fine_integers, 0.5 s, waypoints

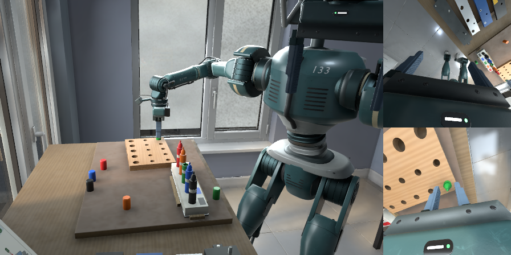R 208 -524 68, 0 -1 -100, -66 -76 1, 35. L 508 225 423, 0 0 -100, 0 -100 0, 110. Base. Camera 950 371 509, -68 -65 -34, -70 71 4
20845,-52436,6750,29371,-10963,16,3538,50804,22543,42339,-31416,-13,-10,11000,0,0,0

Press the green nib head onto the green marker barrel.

20841,-52430,5161,29372,-10952,42,3538,50790,22552,42344,-31416,-13,-12,11000,-4,-2,0
